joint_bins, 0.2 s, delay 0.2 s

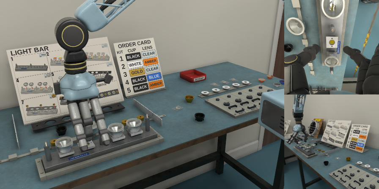R joints -24 57 50 92 -49 56 -96, 455 609 902, -3 1 -100, -99 -11 3, 64, tips 0 -44 176, 30 121 160, 0 42 178, -30 125 157. Torso joints 524. Base. Camera -289 663 1308, 88 -28 -39, -32 -95 -4

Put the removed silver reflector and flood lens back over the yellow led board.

126 123 114 122 144 124 184 108 128 128 128 128 127 128 128 128 128 128 128 128 128 128 128 128
